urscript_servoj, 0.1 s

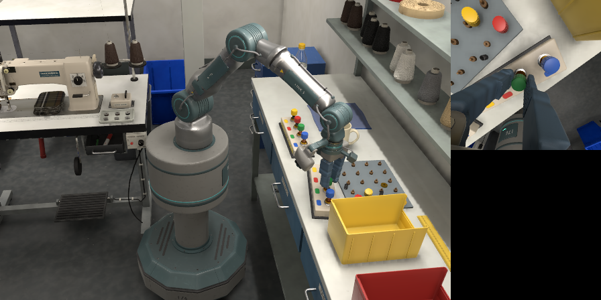R joints 34 34 84 0 61 -168, 535 -344 79, -1 0 -100, -72 -70 1, 24. Torso joints 14. Camera 357 -1580 1025, -10 82 -56, 99 12 0
servoj([0.5960, 0.5959, 1.4725, -0.0068, 1.0733, -2.9365])
rq_move(187)
set_torso([0.014])

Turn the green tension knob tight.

servoj([0.5951, 0.5932, 1.4761, -0.0063, 1.0740, -2.8647])
rq_move(216)
